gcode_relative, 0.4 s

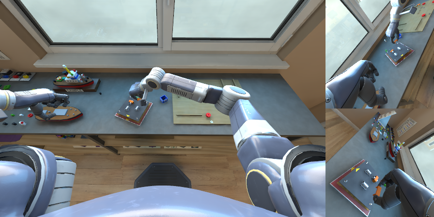R 502 136 104, 16 -3 -99, 27 96 1, 14, tips 15 27 124, 15 65 125, 7 45 63, -10 42 56, -22 42 51. L 344 420 232, 0 -1 -100, -88 48 0, 21, tips 17 -22 107, 17 -72 108, 6 -43 74, -10 -40 66, -21 -39 60. Base. Head 0 57. Camera 103 2 631, 54 0 -84, 0 -100 0

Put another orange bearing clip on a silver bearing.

T1 G91 G1 X-18.6 Y74.7 Z-18.6 A-0.7 B-2.8 C-5.4 S0.0
T2 G91 G1 X0.0 Y0.3 Z-0.1 A0.0 B0.0 C0.0 S20.6
